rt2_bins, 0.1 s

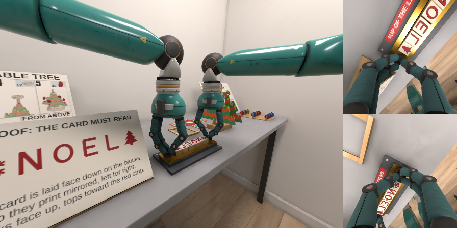R 551 -239 51, 0 0 -100, -59 -81 0, 2, tips 0 -10 145, 12 8 146, -12 10 146. L 470 -73 51, 1 0 -100, -60 -80 0, 3, tips 0 10 145, 12 -11 146, -12 -8 146. Base. Camera 189 -20 205, 96 -21 -21, -21 -98 0

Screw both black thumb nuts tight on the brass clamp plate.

0 128 128 128 127 128 81 248 128 128 128 128 129 128 128 128 128 128 129 128 128 128 83 248 128 128 128 128 129 129 128 128 128 128 128 128
